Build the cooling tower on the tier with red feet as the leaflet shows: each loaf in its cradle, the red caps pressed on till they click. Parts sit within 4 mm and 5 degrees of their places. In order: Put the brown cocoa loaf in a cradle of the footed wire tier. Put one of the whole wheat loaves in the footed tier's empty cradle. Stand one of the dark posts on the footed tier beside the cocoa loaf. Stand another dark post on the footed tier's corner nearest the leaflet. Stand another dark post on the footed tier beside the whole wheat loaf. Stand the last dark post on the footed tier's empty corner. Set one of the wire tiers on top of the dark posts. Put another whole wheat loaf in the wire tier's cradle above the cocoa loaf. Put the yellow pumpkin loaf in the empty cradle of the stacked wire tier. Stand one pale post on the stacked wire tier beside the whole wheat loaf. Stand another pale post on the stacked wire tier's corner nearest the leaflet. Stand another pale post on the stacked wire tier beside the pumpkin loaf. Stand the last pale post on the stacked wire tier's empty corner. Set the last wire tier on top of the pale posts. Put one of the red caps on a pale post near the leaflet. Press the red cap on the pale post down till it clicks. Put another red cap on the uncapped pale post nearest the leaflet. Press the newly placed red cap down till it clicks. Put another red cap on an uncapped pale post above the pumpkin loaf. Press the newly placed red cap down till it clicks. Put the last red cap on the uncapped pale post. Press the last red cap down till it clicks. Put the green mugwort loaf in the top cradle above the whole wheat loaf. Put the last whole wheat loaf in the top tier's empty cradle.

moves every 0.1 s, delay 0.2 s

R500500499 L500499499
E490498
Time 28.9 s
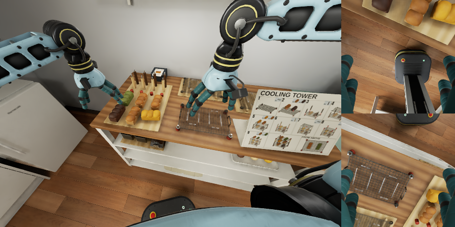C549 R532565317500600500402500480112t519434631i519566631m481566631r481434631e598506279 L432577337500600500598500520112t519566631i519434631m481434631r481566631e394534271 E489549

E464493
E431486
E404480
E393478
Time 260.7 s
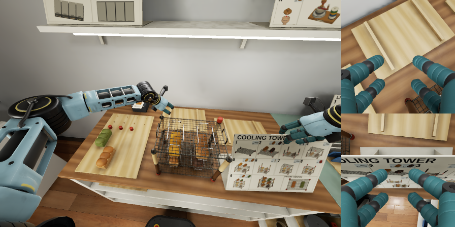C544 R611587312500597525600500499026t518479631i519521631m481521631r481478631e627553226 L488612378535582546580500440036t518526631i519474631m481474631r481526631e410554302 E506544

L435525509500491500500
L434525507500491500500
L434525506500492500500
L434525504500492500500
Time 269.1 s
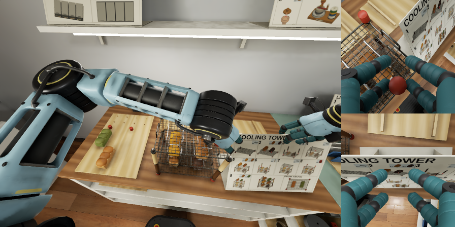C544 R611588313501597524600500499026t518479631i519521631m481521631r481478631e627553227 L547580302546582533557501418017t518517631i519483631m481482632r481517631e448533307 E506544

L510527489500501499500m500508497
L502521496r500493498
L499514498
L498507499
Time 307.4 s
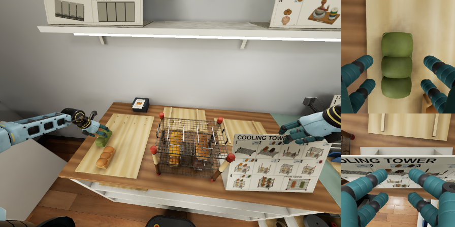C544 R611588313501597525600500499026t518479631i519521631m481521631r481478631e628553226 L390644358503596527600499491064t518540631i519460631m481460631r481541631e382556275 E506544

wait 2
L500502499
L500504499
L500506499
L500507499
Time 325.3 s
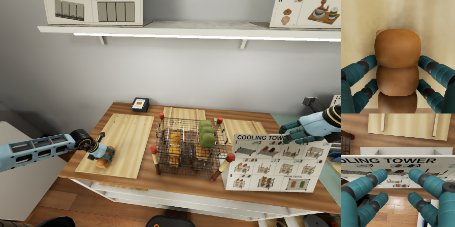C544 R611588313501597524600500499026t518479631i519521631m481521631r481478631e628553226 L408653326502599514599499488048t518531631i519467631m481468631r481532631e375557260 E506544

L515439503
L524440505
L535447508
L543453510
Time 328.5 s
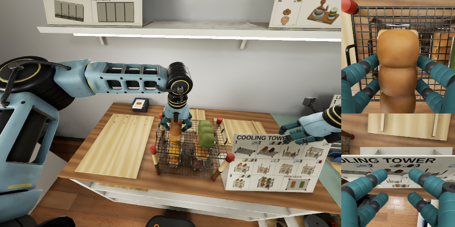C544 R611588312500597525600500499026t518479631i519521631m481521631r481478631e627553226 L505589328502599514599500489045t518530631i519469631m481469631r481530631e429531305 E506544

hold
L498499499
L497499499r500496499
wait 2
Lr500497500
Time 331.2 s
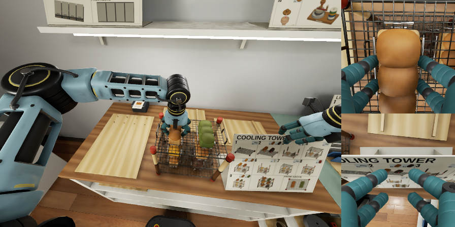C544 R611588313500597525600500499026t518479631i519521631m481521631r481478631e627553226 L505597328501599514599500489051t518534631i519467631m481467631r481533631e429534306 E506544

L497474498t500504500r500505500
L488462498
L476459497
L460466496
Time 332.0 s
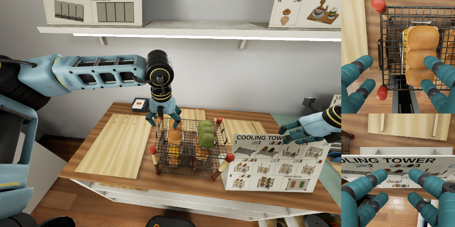C544 R611588313500597525600500499026t518479631i519521631m481521631r481478631e627553226 L489581326502599514599499489064t518540631i519460631m481460631r481540631e413529299 E506544

L448491489
L457493490
L467495492
L477497494
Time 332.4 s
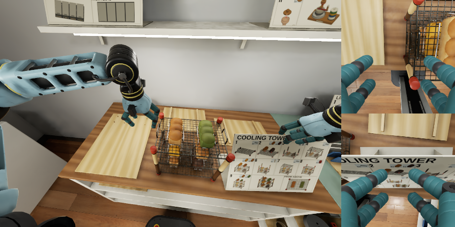C544 R611588313500597525600500499026t518479631i519521631m481521631r481478631e627553226 L471578323502599514599499489064t518540631i519460631m481460631r481540631e398532290 E506544

L486498496
hold
L497499498
hold
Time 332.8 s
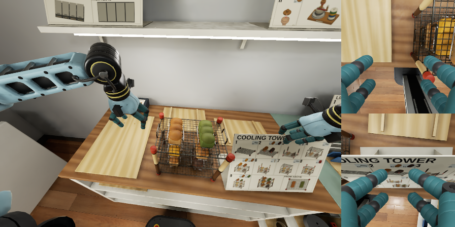C544 R611588313500597524600500499026t518479631i519521631m481521631r481478631e627553226 L465577322502599514599500489064t518540631i519460631m481460631r481540631e393533286 E506544

hold
hold
hold
hold
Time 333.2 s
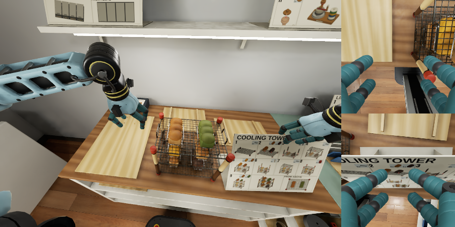C544 R611588313500597524600500499026t518479631i519521631m481521631r481478631e627553226 L465577322501599514599500489064t518540631i519460631m481460631r481540631e393533286 E506544

hold
L499500499
hold
hold
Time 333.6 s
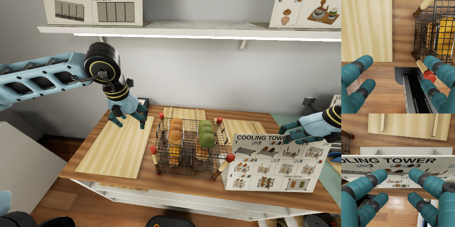C544 R611588313500597524600500499026t518479631i519521631m481521631r481478631e627553226 L465577322501599514599500489064t518540631i519460631m481460631r481540631e393533286 E506544

done
